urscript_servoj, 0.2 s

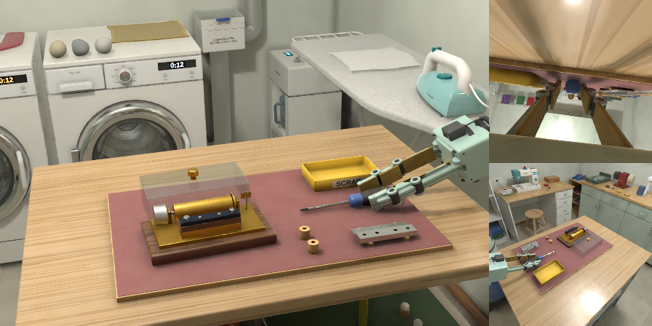R joints 97 57 131 86 68 -8, 275 -550 36, 93 -1 -36, 1 100 0, 52. Torso joints 145. Camera 755 580 652, -17 -90 -41, -98 20 -3
servoj([1.6985, 0.9927, 2.2823, 1.5083, 1.1876, -0.1429])
rq_move(180)
set_torso([0.145])

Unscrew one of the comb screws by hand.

servoj([1.6967, 0.9669, 2.2925, 1.5054, 1.1876, -0.1288])
